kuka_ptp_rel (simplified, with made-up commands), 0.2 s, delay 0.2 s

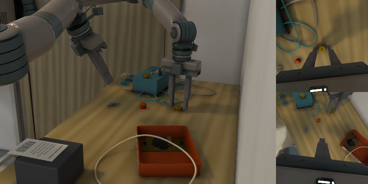R joints 87 21 -79 126 70 -82 47, 510 65 146, 29 38 -88, 84 -55 4, 0. L joints 104 31 -124 81 107 -66 127, 697 250 22, 0 0 -100, 99 -11 0, 42. Torso joints 681. Base. Camera 944 -843 466, -32 88 -34, 94 35 2

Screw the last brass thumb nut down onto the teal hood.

R: GRIP(0.1)
L: PTP_REL {A1 -0.14, A2 -0.17, A3 0.13, A4 -0.42, A5 0.18, A6 -0.17, A7 -0.26}
L: GRIP(36.7)
